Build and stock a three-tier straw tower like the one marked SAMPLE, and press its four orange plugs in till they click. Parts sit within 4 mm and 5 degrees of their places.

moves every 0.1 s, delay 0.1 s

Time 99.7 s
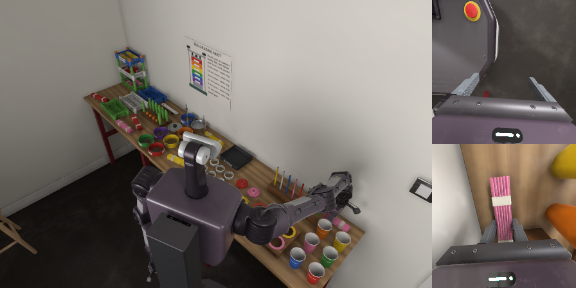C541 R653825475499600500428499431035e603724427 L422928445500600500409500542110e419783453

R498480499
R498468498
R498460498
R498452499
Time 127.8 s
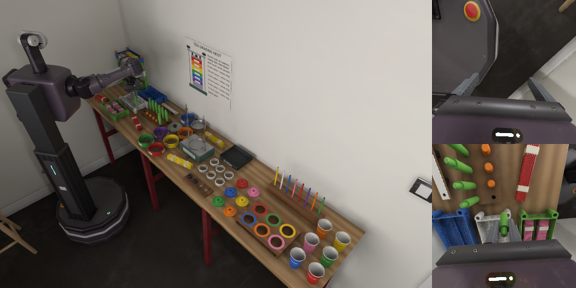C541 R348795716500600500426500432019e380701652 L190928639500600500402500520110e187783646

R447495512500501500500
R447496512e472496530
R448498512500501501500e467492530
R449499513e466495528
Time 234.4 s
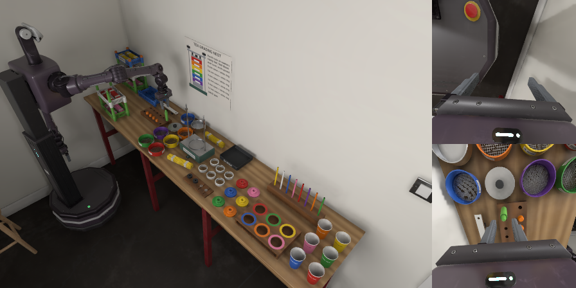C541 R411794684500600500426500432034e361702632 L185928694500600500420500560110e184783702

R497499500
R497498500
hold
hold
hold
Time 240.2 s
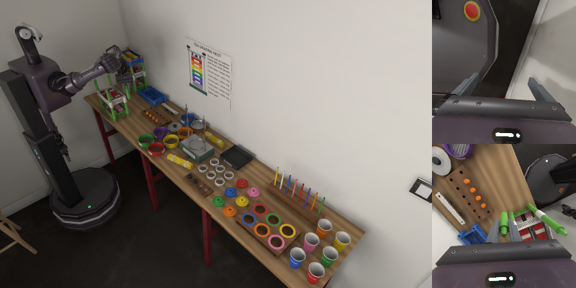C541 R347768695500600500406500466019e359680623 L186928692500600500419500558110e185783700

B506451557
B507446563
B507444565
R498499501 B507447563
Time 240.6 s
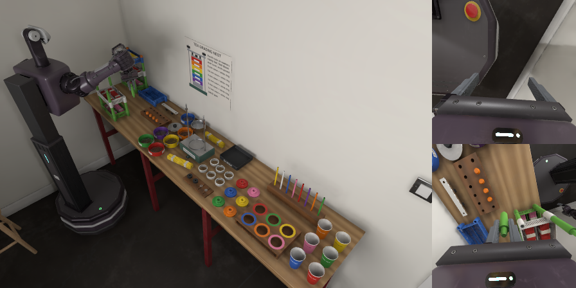C541 R355768703500600500412500452019e377681634 L195928674500600500410500544110e193783682

B506453556
B505463544
B503475530
B501489514
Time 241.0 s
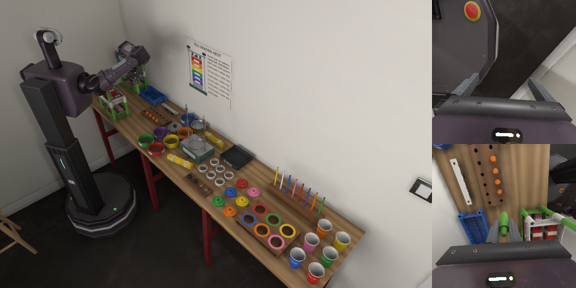C541 R361768713499600500422500437019e393680649 L208928658500600500404500528110e205783665

hold
hold
hold
hold
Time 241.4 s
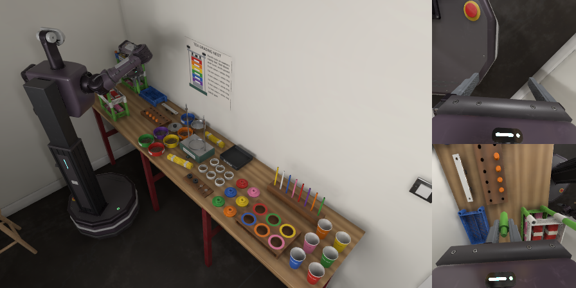C541 R360768715500600500424500435019e395680652 L209928656500600500403500526110e206783663

hold
hold
hold
hold
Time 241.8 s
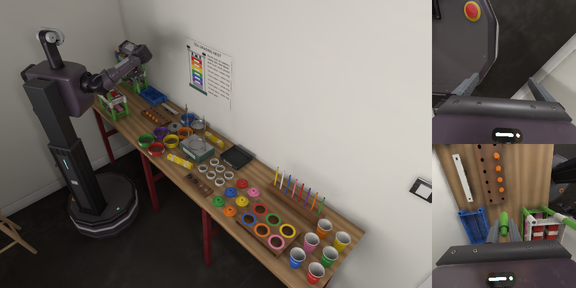C541 R360768715500600500424500436019e395680652 L210928655500600500403500526110e206783663

R491498497
R482497495
R469496492
R459495489500501500500e487488512
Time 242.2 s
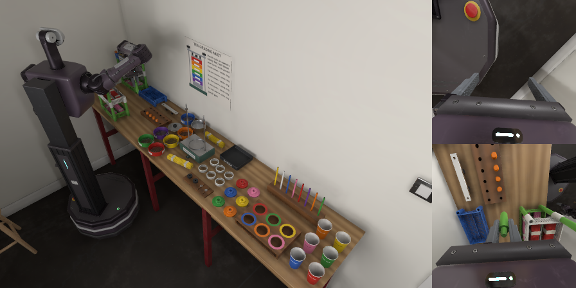C541 R357767714500600500424500435019e395680652 L210928655500600500403500526110e206783663

R457496489e483483512
R461497489e484488513
R469499491e489495512
R479502494
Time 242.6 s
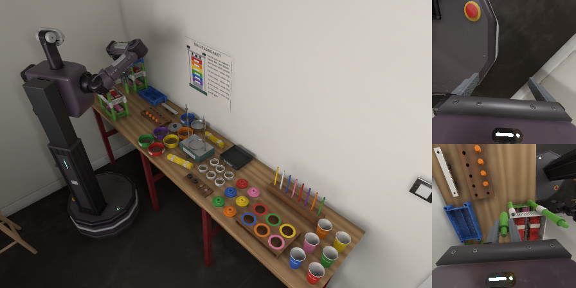C541 R339766709501600500423500436019e388675658 L210928655500600500403500526110e206783663

R489505497
R496506498
hold
hold
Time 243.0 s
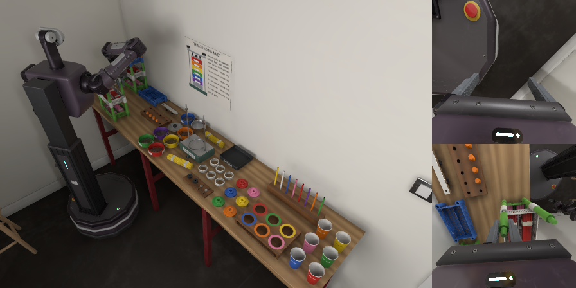C541 R333768708500600500423500436019e386675661 L210928656500600500403500526110e206783663

hold
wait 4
R500500499
R500502500
R500505501
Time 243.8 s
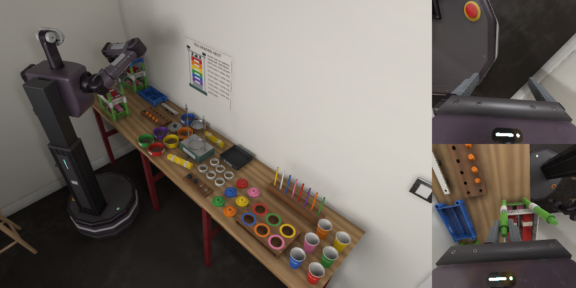C541 R333768708500600500423500436019e386675661 L210928655500600500403500526110e206783663

R500507501
R500508500
R500508499
R500508498
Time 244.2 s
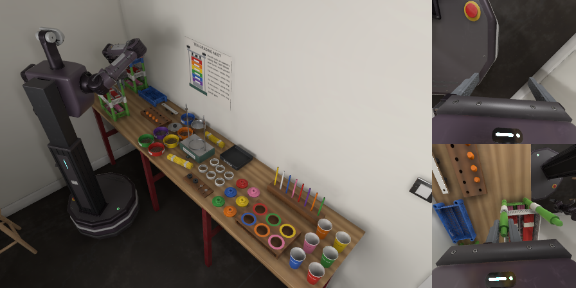C541 R333771708500600500423500436019e386676662 L210928655500600500403500526110e206783663

R500508499
R500508499
R500506499
hold
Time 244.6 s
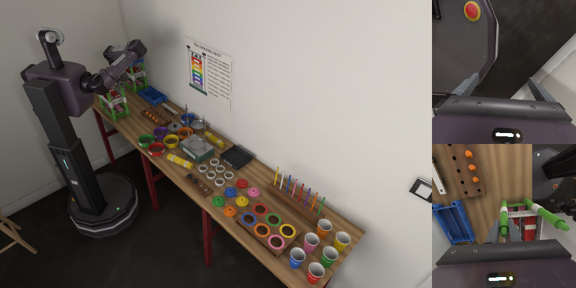C541 R333775708500600500423500436019e386678664 L210928655500600500403500526110e206783663

hold
hold
R499499499501500500510
hold
R500499499500500500500
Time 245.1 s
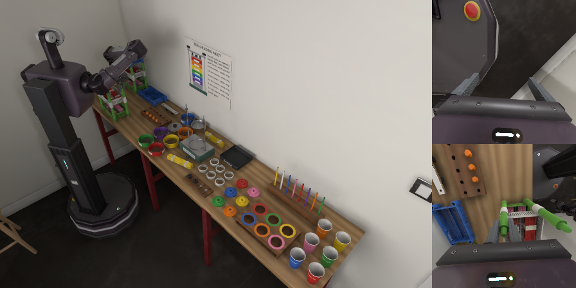C541 R333776708500600500423500436019e386679664 L210928655500600500403500526110e206783663

hold
R500500499
hold
R500498498
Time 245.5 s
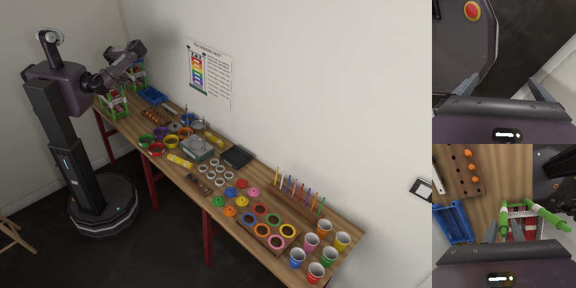C541 R333776708500600500423500436029e386679664 L210928655500600500403500526110e206783663

R500490498
R500481499e498490494
R503468503e497485490
R508461507500500500495e497484488
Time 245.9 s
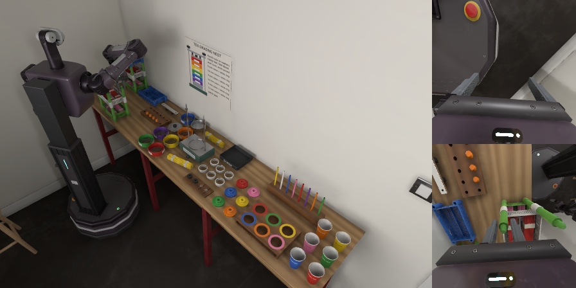C541 R333772708500600500423500436029e386677662 L210928655500600500403500526110e206783663

R519470517e498489492
R529486528500499500500
R535504534500498500500
R536518535500498499500
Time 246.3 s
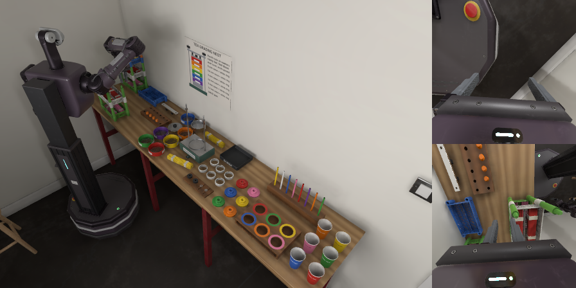C541 R340759716500600500423500436024e386672659 L209928655500600500403500526110e206783662

R535526533500498499500
R533529532e493514519
R531532531501498500500
R530534530e495526522
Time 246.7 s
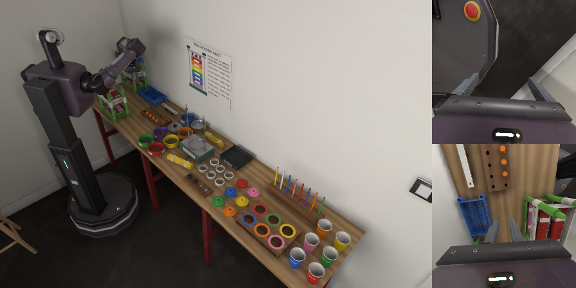C541 R356769732500600499425499434024e384677666 L210928655500600500403500526110e206783663

R530535529e495532524
R530536529501499499500e492535525
R528537528501498499500e487534525
R526536526e484537524
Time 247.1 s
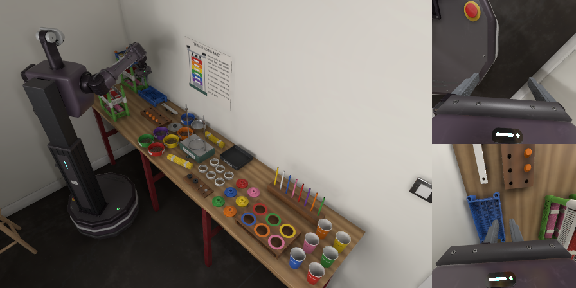C541 R369784745500600500427500432024e381690675 L210928656500600500403500526110e206783663

R522530522501499500500e483535521
R517524517e481530518
R511517511501499499500e484524513
R506510506
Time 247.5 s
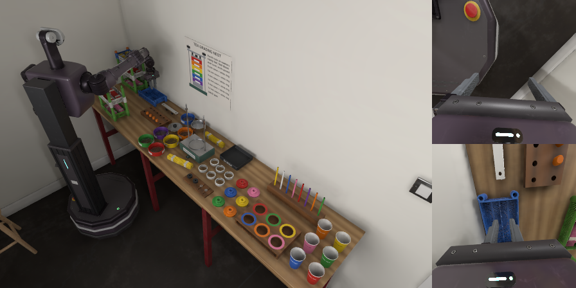C541 R379798756500600500428500431024e374703684 L210928655500600500403500526110e206783663

R503504502500500500500
hold
hold
hold
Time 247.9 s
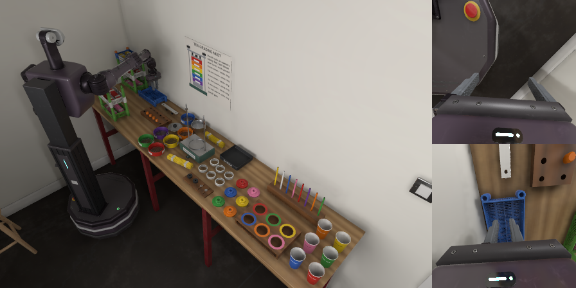C541 R381801758500600500428500430024e371708686 L209928655500600500403500526110e205783663

hold
hold
R499499497
hold
R500499498
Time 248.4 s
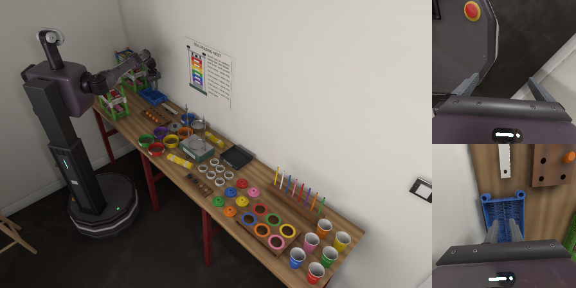C541 R380801757500600500428500430024e371707686 L210928655500600500403500526110e206783663

hold
hold
R499509498
R499520499
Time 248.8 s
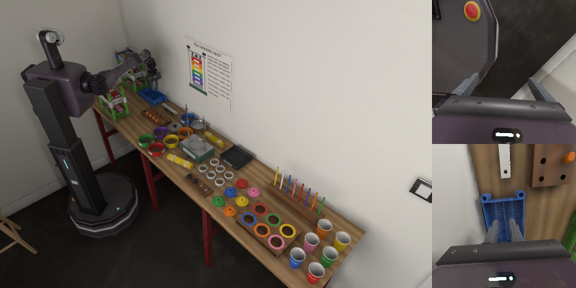C541 R381801758500600500428500430024e371707686 L210928655500600500403500526110e206783663

R499533500
R500542500e482535507
R499542499501499500500e481538506
R499533498e481533505
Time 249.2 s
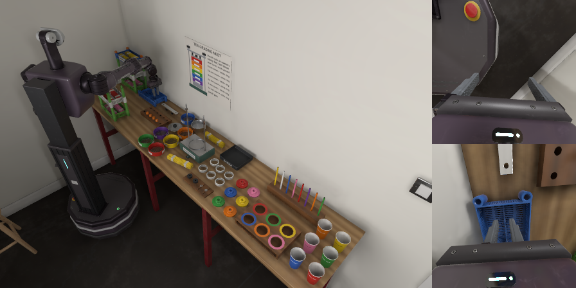C541 R380817758500600500428500430024e367717688 L210928656500600500403500526110e206783663

R500522498e483523504
R500513498e487515503
R500505498e493508502
Re496504501
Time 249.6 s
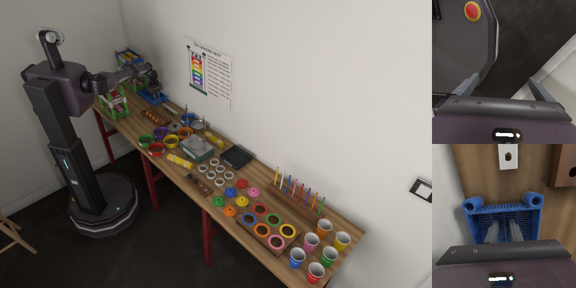C541 R380826758500600500429500430024e361728689 L210928655500600500403500526110e206783663

R500498498
R499498498500500500476
hold
hold
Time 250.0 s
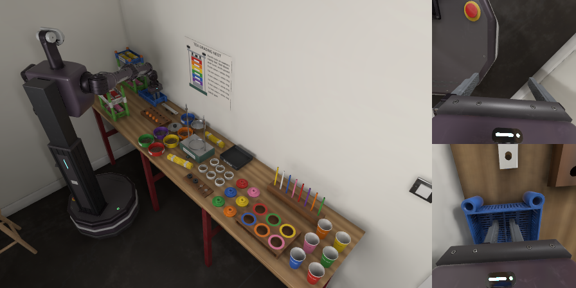C541 R380826758500600500429500430024e360728689 L210928655500600500403500526110e206783663

R500499497
hold
hold
hold
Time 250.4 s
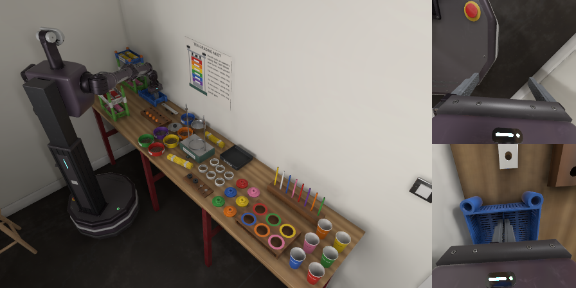C541 R380826758500600500429500430002e360728689 L210928655500600500403500526110e206783663

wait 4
R499498496
hold
hold
hold
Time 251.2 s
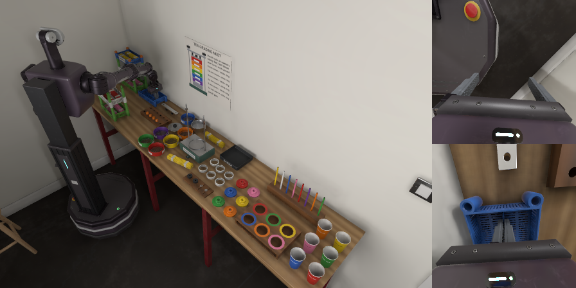C541 R380826758500600500429500430002e361728689 L210928655500600500403500526110e206783663

R500490498
R499479498
R500464498
R499453497
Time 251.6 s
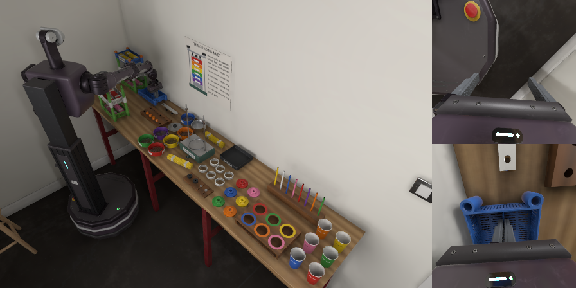C541 R380822758500600500429500430002e364724689 L210928656500600500403500526110e206783663

R499446497
R498446496e510465494
R495447494
R490448491
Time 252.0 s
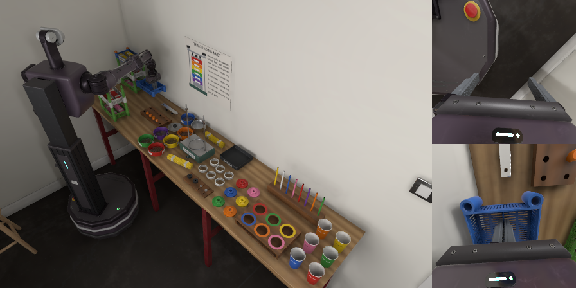C541 R380800758500600501429500430002e372709686 L210928655500600500403500526110e206783662

R484450488500501500500e508468489
R480453484e505463488
R474457480500501500500e505464485
R469462477e504466483
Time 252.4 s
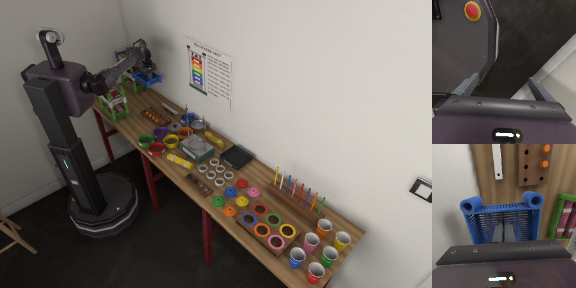C541 R374779753501600501428501430002e377693679 L210928655500600500403500526110e206783663

R466468474500501501500e501469484
R463472472499502501500e500474485
R461477471e498476486
R459481470500501500500e497479487
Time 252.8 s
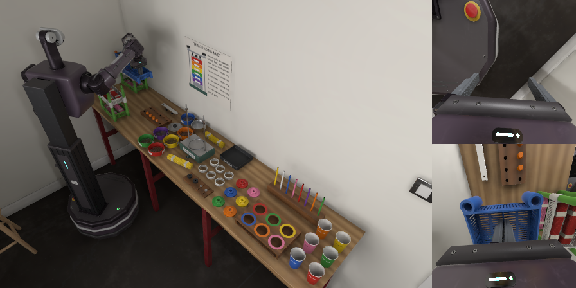C541 R360764742500600500427501432002e380679671 L210928655500600500403500526110e206783663

R458485469500501500500e498484489
R457488469500502501500e495484491
R457490469e494486494
R457493468500501501500e495492497
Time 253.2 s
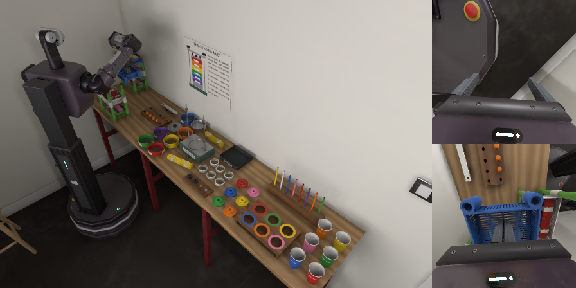C541 R342757729501600500425501434002e379671665 L210928655500600500403500526110e206783663

R458495470500501501500e495496501
R461497472500501501500e493497504
R466499475500501501500
R474500480500501500500
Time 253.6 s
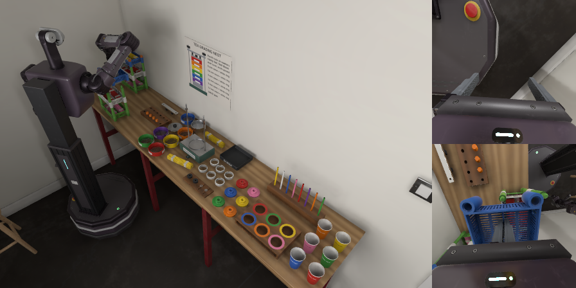C541 R324755716500600500424501435002e376667665 L210928656500600500403500526110e206783663

R483500486
R490500492
R495500496500500501500
hold
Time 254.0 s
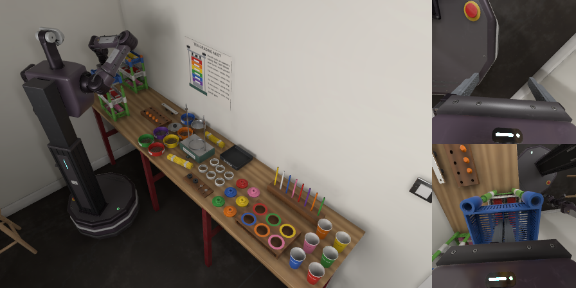C541 R315756709501600500423501436002e374667667 L209928655500600500403500526110e206783662

hold
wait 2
R501499499
R502500500
hold
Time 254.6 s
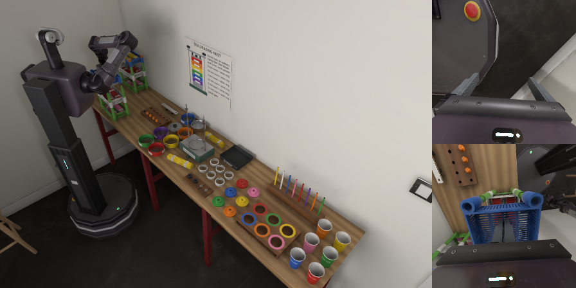C541 R315756709500600500423500436002e374667667 L210928655500600500403500526110e206783662

hold
R500499499
hold
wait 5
R500505499
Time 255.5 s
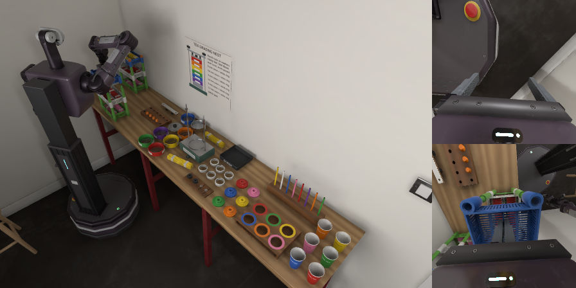C541 R315756709500600500423500436002e374667667 L210928655500600500403500526110e206783662

R499511498
R499512498
R500509499
R500508499
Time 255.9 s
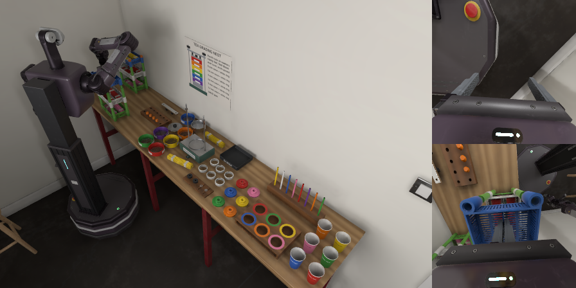C541 R315760709500600500423500436002e374669668 L210928655500600500403500526110e206783662

R500508498
R500507499
R500507499
R500507499
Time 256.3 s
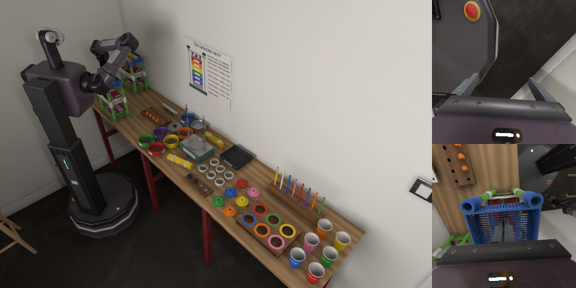C541 R315764710500600500423500436002e374671670 L210928655500600500403500526110e206783662

R501506499
hold
hold
R500499498
hold
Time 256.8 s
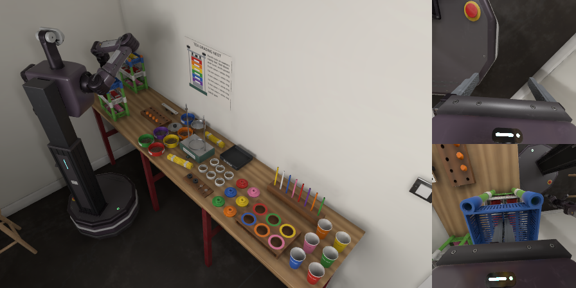C541 R315766710500600500423500436002e374672671 L210928655500600500403500526110e206783662

hold
hold
R500500499500500500513
hold
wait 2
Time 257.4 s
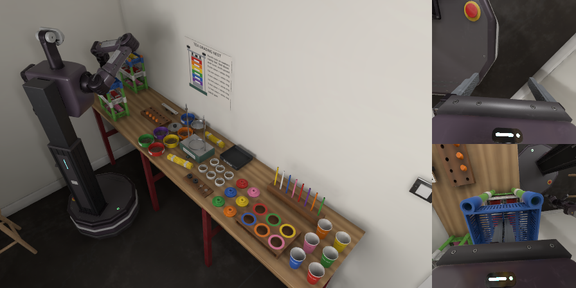C541 R315766709500600500423500436002e374672671 L210928655500600500403500526110e206783662

hold
hold
R501494499e499495497
R501486499e499491493
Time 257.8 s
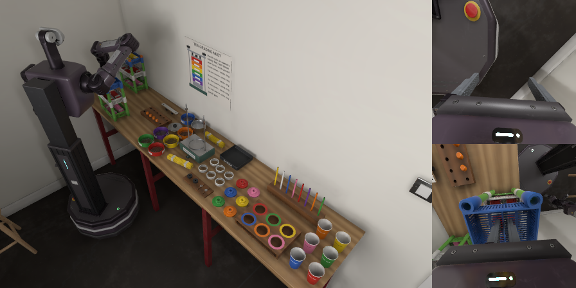C541 R315766709500600500423500436015e374672671 L210928655500600500403500526110e206783662

R504475498
R510464497500501500500e503481479
R524465495500502500531e508478470
R541477493500503500500e519489467
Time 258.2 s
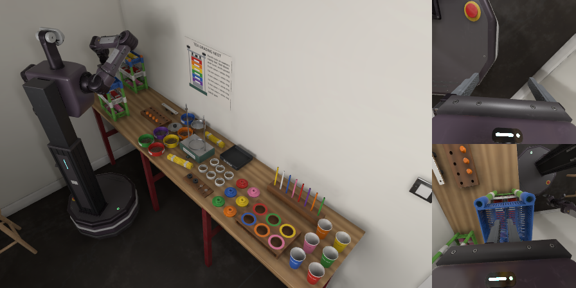C541 R318754709500600500423500436015e375667665 L210928656500600500403500526110e206783663

R551492492500504500500e527503469
R555505492500504500500e529510472
R555513492500504500500e527514475
R553517492500504500500e525516477
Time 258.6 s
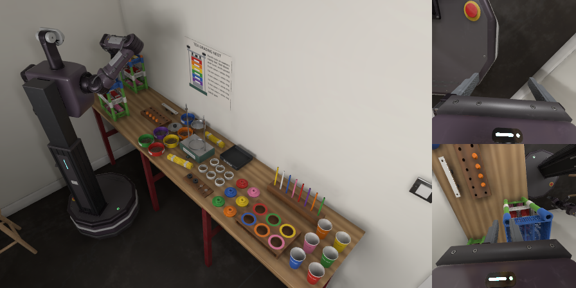C541 R340752707500600500419500441031e385666651 L210928656500600500403500526110e206783663

R551519492500503499500e522518479
R550522492500503499500e519519480
R549523492500504499500e517519481
R549524493500504499500e516519483
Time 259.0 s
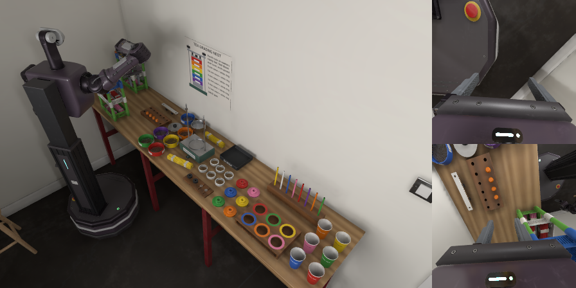C541 R363761704500600500416500445046e396674641 L210928655500600500403500526110e206783663

R549525493500504500500e514519484
R548527492500504500500
R547526493500503499500
R547527493500503499500e511526489
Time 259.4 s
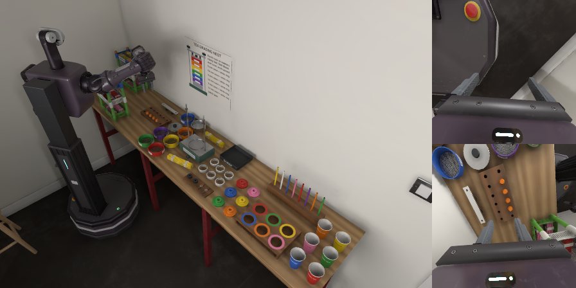C541 R384773701499600500413499450046e403683633 L210928655500600500403500526110e206783663

R546528493500503499500e512532489
R546528493500504499500e509529493
R546528493500504499500e506524495
R544528493501503500500e504521498
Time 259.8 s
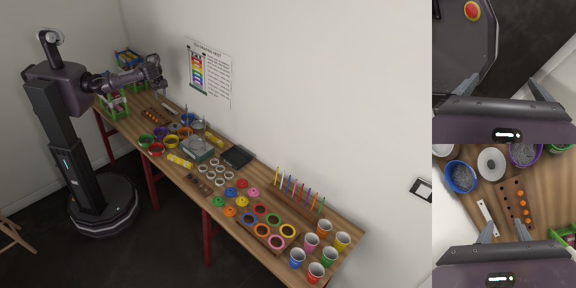C541 R405786699500600500411500455046e407695629 L210928655500600500403500526110e206783663

R539525494501503500500e503517500
R532520496e501510504
R523515496500502499500e500507505 Le501500500
R514508498e500505505
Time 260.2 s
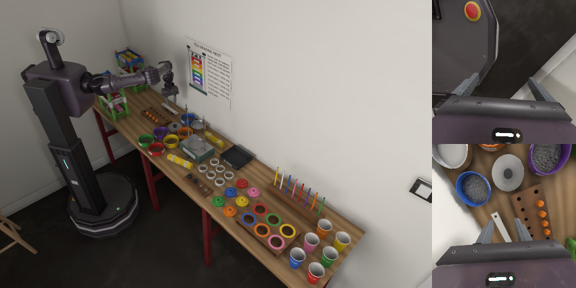C541 R422797697499600500409499458046e409702628 L210928655500600500403500526110e206783663

R507504499e500504503 Le502500499
R502501499
hold
hold
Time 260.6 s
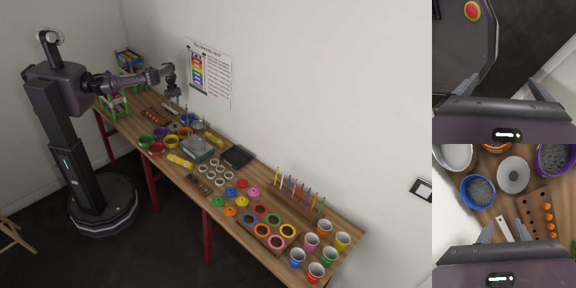C541 R425799696500600500409500459046e409704629 L210928655500600500403500526110e206783663

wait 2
R498499500
R497498500
R497498500
hold
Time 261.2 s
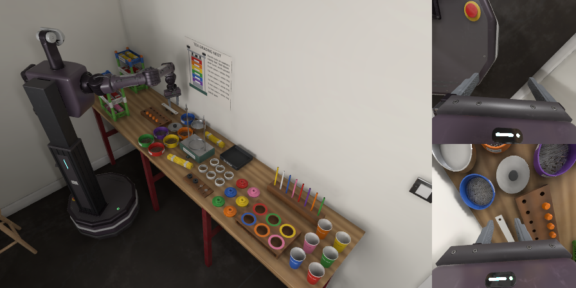C541 R424798697500600500409500459046e409704629 L210928655500600500403500526110e206783663

hold
B499499500
B496496502
B492491504
B487485507
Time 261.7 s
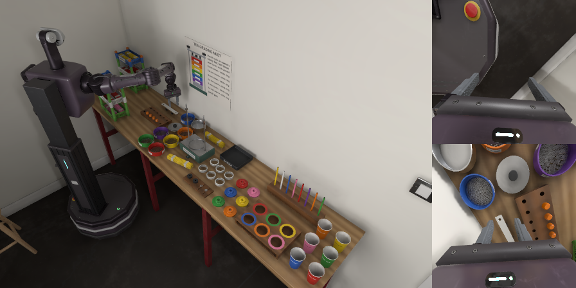C541 R424798697500600500409500459046e409704628 L210928655500600500403500526110e207783662

B482480509
B478476512
B474471514
B470467516
